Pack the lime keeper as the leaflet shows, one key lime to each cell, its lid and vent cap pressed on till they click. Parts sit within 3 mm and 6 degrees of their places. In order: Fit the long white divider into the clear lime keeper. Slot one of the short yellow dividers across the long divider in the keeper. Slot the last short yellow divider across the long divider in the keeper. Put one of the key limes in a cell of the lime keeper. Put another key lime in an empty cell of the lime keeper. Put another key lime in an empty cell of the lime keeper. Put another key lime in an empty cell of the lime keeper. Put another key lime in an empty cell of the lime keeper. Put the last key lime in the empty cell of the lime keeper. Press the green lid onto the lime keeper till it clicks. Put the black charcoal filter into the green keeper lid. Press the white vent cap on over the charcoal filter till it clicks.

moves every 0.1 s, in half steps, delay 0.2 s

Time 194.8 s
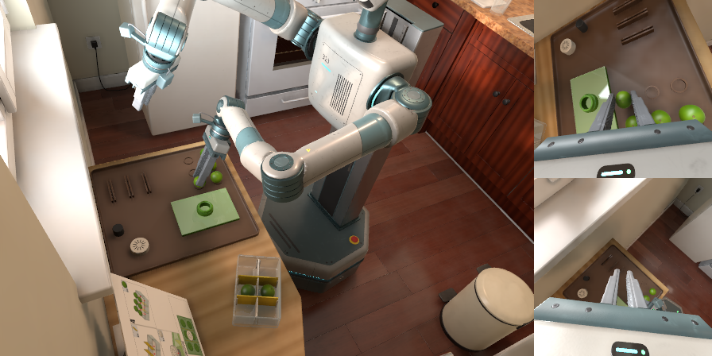C549 R434674458463590522551500586017e469616527 L470752461465587465470525592037e529680410

L559458393510486501500
L564464383510484501500
L569470377512482501500
L569474375512482501500e619488400
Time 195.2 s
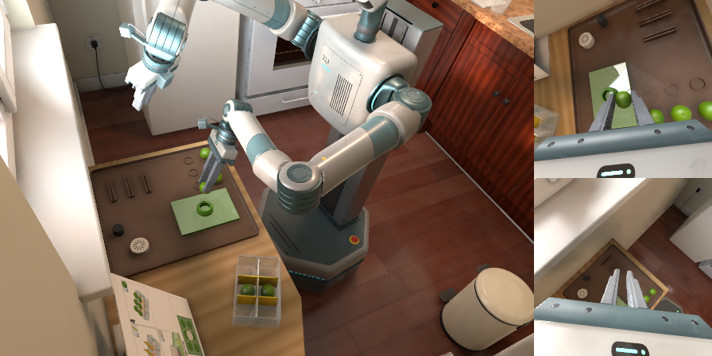C549 R434674457463590522551500586017e469616527 L477745447467588467464520591037e538676398

L571476373512482503500e626488406
L571478373512482503500e634486411
Re501506494 L571482375510482503500e635490421
L569482375510482503500e636490431
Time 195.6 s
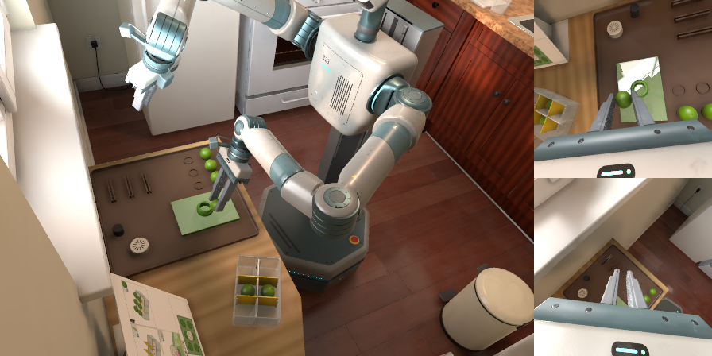C549 R434673457463590522551500586017e469616527 L488741427469590470455514588037e556673381

L569484375512484501500
L571488375512484503500
L569492377510482503500
L566496381510482503500
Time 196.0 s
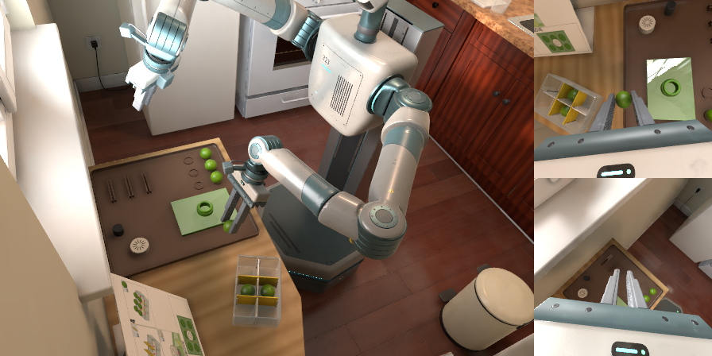C549 R435673457463590522551500586017e469616527 L498739407470592473447507584037e578671369

L557504398508484503500e610504477
L547512418506488502500e588502485
L533520447504492502500e557508493
L519526469
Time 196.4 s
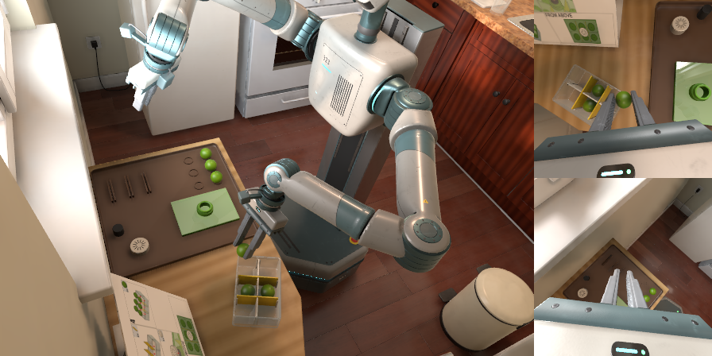C549 R435673457463590523551500586017e469616527 L508739388471593476439502579037e600672363

L509524487
L502518494
hold
hold
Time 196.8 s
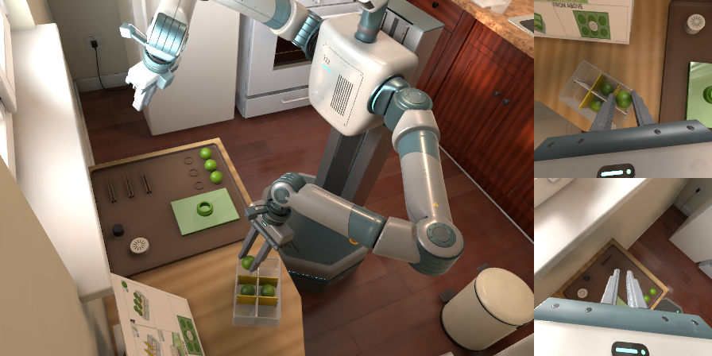C549 R435673457463590523551500586017e469616527 L511743383471593476437500578037e608674362

hold
L502498504500500500500
hold
hold
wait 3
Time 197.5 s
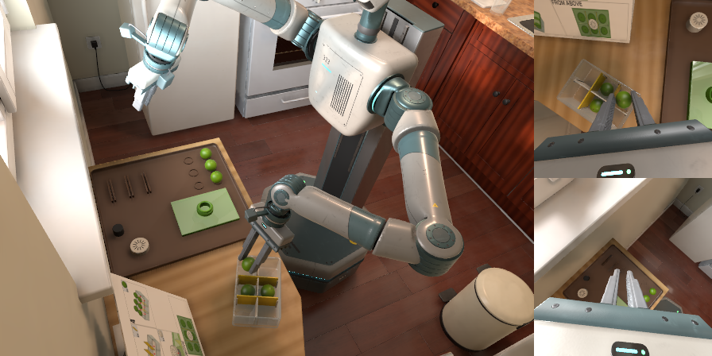C549 R435673457463590523551500586017e469616527 L512744382471593476437500578037e608674362

L500496502
L498496504
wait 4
L502498502500500500513
hold
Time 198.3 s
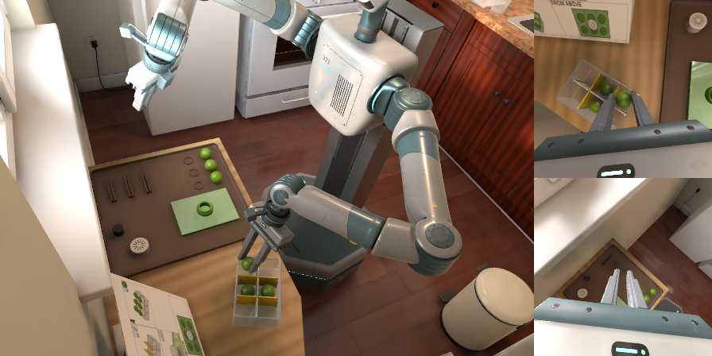C549 R435673457463590523551500586017e469616527 L511744383471593476437500578037e607674362

hold
hold
L499494506
L499490510500502500500
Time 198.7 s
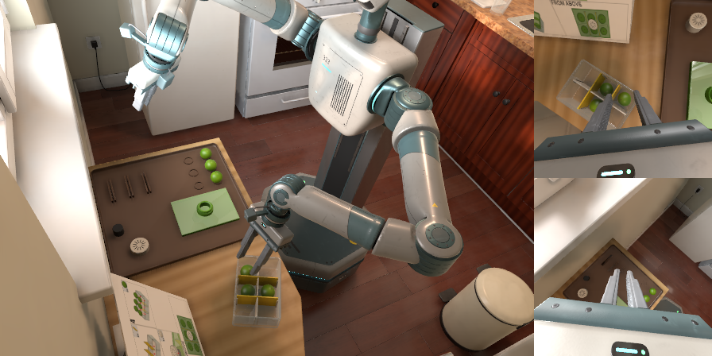C549 R435673457463590523551500586017e469616527 L511744383471593477437500578050e608674362

L494484526498506500500
L488482545496510500500
L480484575496516500500
L472488600494520499500e429498510
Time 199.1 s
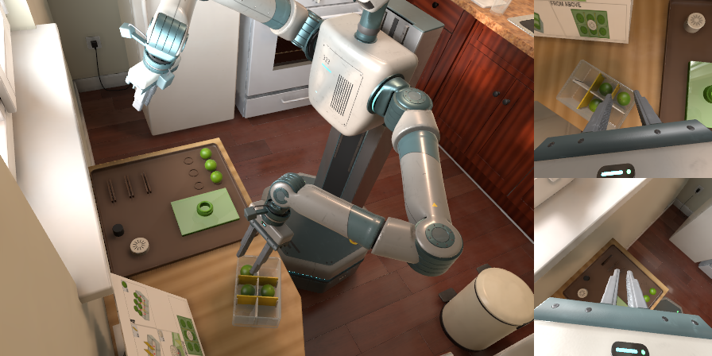C549 R435673457463590523551500586017e469616527 L511743384471593477438500578050e607674362

L468492620492524499500e408496516
L465496632492528501500
L462498637492528501500
L462498637492530501500
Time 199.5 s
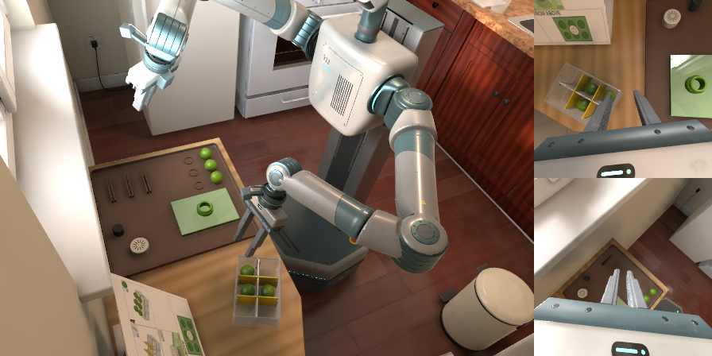C549 R435673457463590523551500586017e469616527 L507741397468592477446503584050e597673364

L462500639492530501503e382506542
L462500639492530501500e379502550
L462500637492528501500
L462500639494528501500
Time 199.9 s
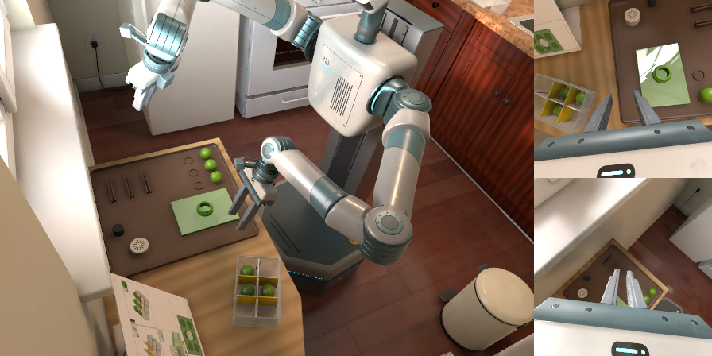C549 R435673457463590523551500586017e470616527 L501741418464591478460506591053e580674369

L462500639494530503500
L462500639494530503500e387508579
L464500639492530503500e391506581
L462500637492530503500e394498587
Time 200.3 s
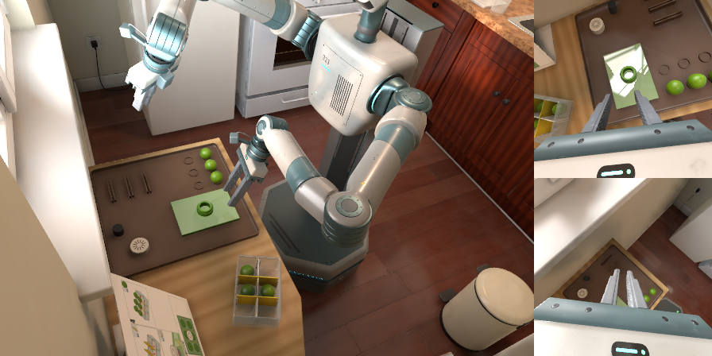C549 R434673457463590523552500586017e469616527 L495742440460589480475510596053e560675379

L464500639494530503500
L462500637494530505500
L462498637494530505500
L462500639494530505500
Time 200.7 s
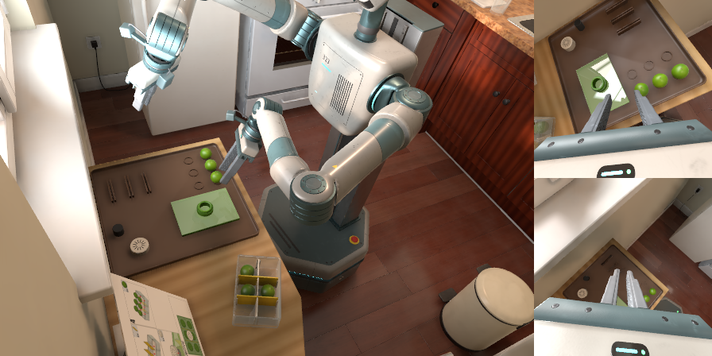C549 R434674457463590523551500586017e469616527 L489742462456588483491514599053e543675393

L465500634494528505500e427500602
L470500624496526506500
L476498600496522504500
L482498575498516504500
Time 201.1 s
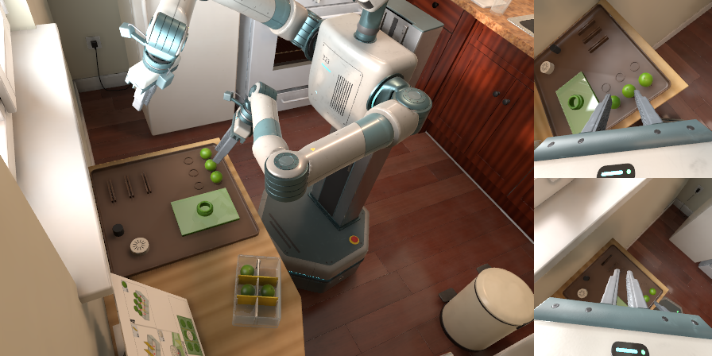C549 R434673457463590523551500586017e469616527 L483742483451586487506518598053e529676409

L488498547
L494498524500506502500
hold
L502498502
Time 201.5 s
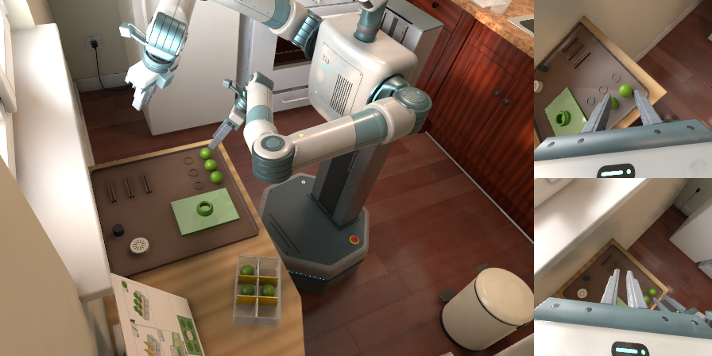C549 R434673458463590522551500586017e469616527 L479742497448585490516521597053e523676420

hold
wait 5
L504498498
hold
hold
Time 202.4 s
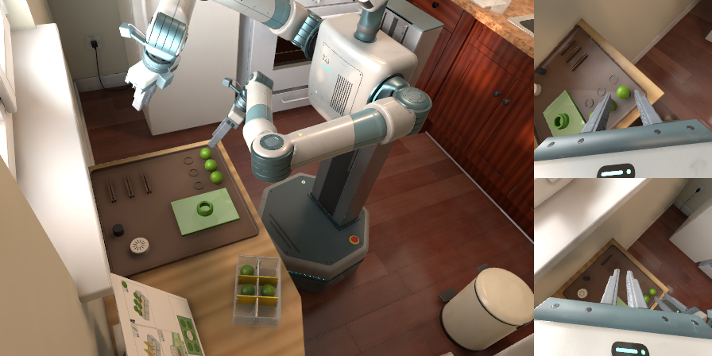C549 R434673458463590522551500586017e469616527 L478742498448585491517520596053e522676421

hold
hold
L500504498
L496512498
L490522495502500502500
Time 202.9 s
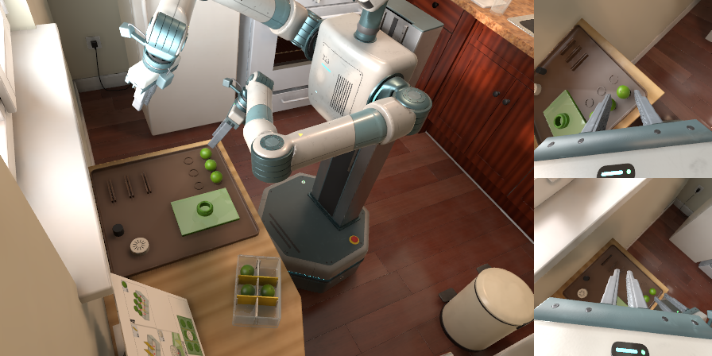C549 R434673458463590522551500586017e469616527 L479742498448585491517520596053e522676421

L484532497
L478540494
L474544494
L474542496
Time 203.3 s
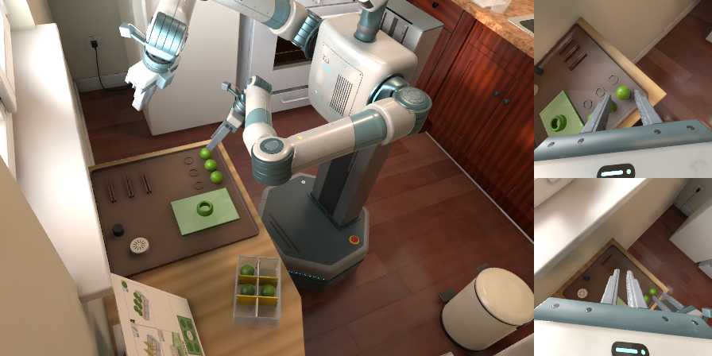C549 R434673458463590522551500586017e469616527 L477746498447585492517520597053e523678420

L476538496
L482528498
L490520499e502510498
L496510500e502504494
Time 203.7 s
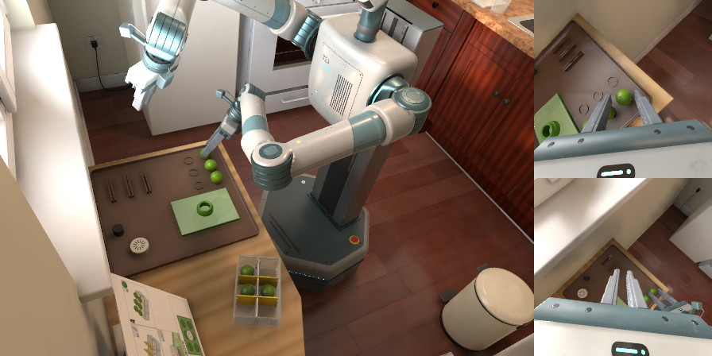C549 R434674458463590522551500586017e469616527 L472753497447585492517520597053e523683420

Le502502494
hold
L500498500502500500482
hold
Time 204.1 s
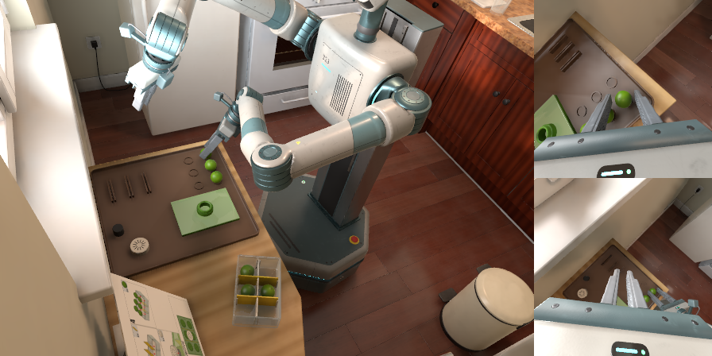C549 R434674458463590522551500586017e469616527 L471755497447584492517520597053e523684421

L502498500
hold
hold
hold
L502488500500500500497
